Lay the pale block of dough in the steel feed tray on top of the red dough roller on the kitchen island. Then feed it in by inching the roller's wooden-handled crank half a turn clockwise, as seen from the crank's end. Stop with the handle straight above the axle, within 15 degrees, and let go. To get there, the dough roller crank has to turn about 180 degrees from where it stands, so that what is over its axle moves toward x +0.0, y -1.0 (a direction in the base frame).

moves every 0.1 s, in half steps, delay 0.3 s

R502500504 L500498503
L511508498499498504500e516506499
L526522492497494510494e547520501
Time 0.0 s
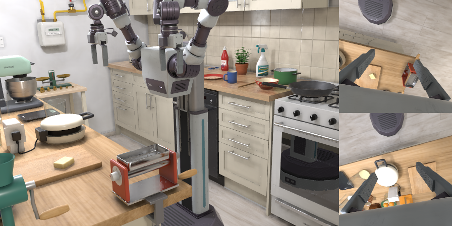C516 R416557662500600500558500419104e430492725 L500559602500600500558500419104e548492641

L539540484496490519500e583546490
L541554478494486525495e601564486
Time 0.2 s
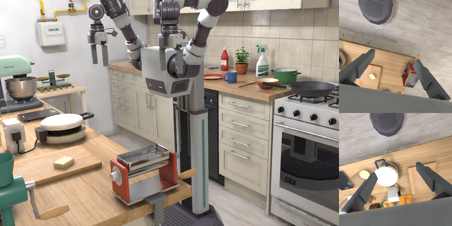C516 R416557662500600500558500419104e430492725 L500560602499600500559500419104e549492641

L530568477496486532500e605584477
R500498503 L507576480498486536496e599604465
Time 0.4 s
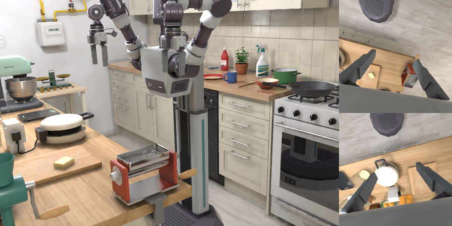C516 R416557662500600500558500419104e430492725 L503563601494600499561503421098e557496641

L478578483500488537500
L454576485501488538495
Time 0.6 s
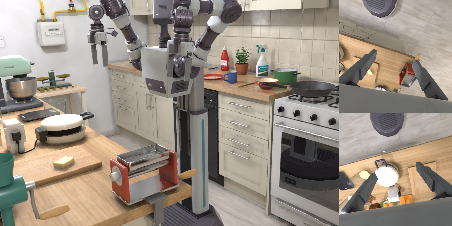C516 R417557662500600500558500419104e430492725 L507568598486599497564506423095e563499640

L431568488504490538500
L413560492506492539496
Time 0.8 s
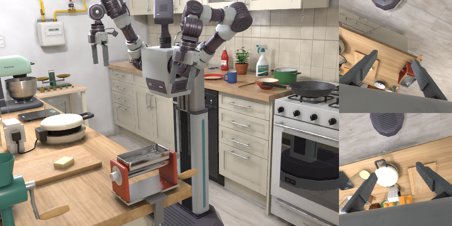C516 R417557662500600500558500419104e430492725 L506578596471596496566517427091e577515635

L396550495507494538500
L388538496506494535496
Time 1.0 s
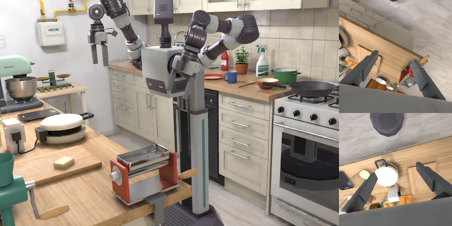C516 R416557662500600500558500419104e430492725 L502584594462592495566524429086e580522632

L382530497509494532500
L378522499508492529496
